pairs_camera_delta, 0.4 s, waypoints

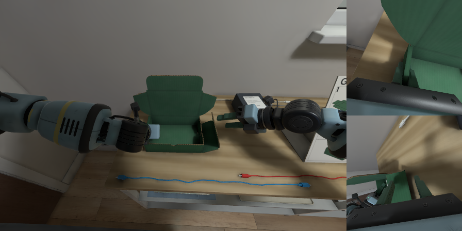R 201 24 482, -62 11 78, 72 49 50, 53. L -100 57 527, 2 3 100, 100 1 -2, 9. Base. Camera 453, 0 -67 -74

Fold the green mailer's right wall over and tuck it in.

R: position x=-19 y=+8 z=+20 rotation rx=+0.0 ry=-0.3 rz=-0.7 | L: position x=-1 y=+3 z=+5 rotation rx=+1.0 ry=-0.2 rz=+0.0 grip=-3
